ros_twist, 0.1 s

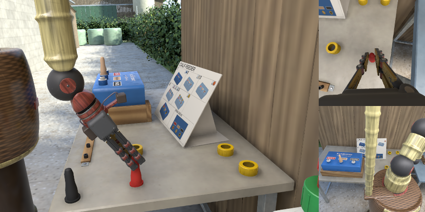R 477 -283 845, 53 7 -84, 12 -99 -1, 20. Camera 381 -933 1197, 25 92 -29, 96 -27 -4

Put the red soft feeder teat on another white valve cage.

twist: {linear: {x: -0.002, y: 0.089, z: 0.134}, angular: {x: 0.01, y: 0.00, z: 0.13}}
gripper: {position: 0.017}
